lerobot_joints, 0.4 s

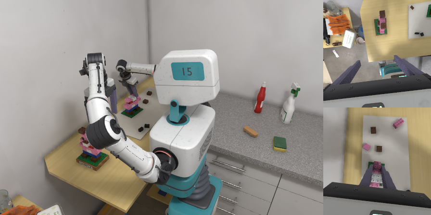R joints 108 36 -105 58 -93 104 116, 571 -409 131, -5 -34 -94, -99 14 0, 30. L joints 161 31 -118 87 148 -109 51, 329 174 379, 0 0 -100, 0 -100 0, 128. Torso joints 343. Base. Camera -286 838 1004, 39 -74 -55, -89 -46 0
{"right_j1.pos": 108.4, "right_j2.pos": 36.2, "right_j3.pos": -105.3, "right_j4.pos": 58.3, "right_j5.pos": -93.3, "right_j6.pos": 103.8, "right_j7.pos": 116.0, "right_grip.pos": 24, "left_j1.pos": 161.3, "left_j2.pos": 30.5, "left_j3.pos": -117.6, "left_j4.pos": 87.1, "left_j5.pos": 147.7, "left_j6.pos": -108.6, "left_j7.pos": 51.2, "left_grip.pos": 100, "t1.pos": 342.7, "forward.pos": 0.0, "left.pos": 0.0, "turn_left.pos": 0.0}

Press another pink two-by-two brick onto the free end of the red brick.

{"right_j1.pos": 108.7, "right_j2.pos": 36.4, "right_j3.pos": -105.3, "right_j4.pos": 59.0, "right_j5.pos": -93.2, "right_j6.pos": 104.1, "right_j7.pos": 116.4, "right_grip.pos": 32, "left_j1.pos": 161.3, "left_j2.pos": 30.5, "left_j3.pos": -117.5, "left_j4.pos": 86.8, "left_j5.pos": 147.8, "left_j6.pos": -108.7, "left_j7.pos": 51.1, "left_grip.pos": 100, "t1.pos": 341.9, "forward.pos": -0.1, "left.pos": 0.0, "turn_left.pos": 0.0}
